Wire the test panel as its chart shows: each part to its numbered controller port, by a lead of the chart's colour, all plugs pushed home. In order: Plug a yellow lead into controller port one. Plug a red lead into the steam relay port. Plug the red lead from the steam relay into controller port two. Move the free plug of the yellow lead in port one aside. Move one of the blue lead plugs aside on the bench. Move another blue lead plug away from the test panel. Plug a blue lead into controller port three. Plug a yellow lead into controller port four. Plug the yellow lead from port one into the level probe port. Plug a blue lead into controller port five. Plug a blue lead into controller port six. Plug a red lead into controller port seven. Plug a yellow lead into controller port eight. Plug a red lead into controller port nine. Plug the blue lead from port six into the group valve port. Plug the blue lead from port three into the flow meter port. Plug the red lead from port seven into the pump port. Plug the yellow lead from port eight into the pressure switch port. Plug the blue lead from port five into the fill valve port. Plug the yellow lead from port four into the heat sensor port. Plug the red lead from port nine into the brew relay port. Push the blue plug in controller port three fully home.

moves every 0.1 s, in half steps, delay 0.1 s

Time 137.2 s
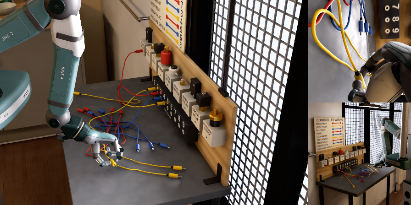C531 R472702486538579452582497558001t518536606i518559607m507545562e446572492

R504478507495494504500
R509458521492486509500
R520444546486474517500t501509495i502491495
R525440568482464525500
R524432586481458524500t501511494i502489494
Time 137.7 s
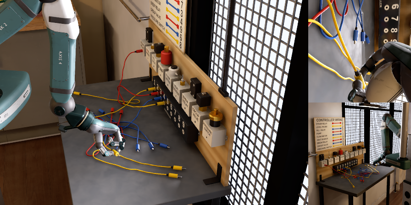C531 R475694492538578451573508568000t518536606i518559607m507545562e438562495

R516426601482456520500t501513492i502488493
R510424610487456516500t501515491i503486492
R504426616489458515500t501517490i503485491
R499432622489458512500t502518488i504483489
R496440627492458509500t502518489
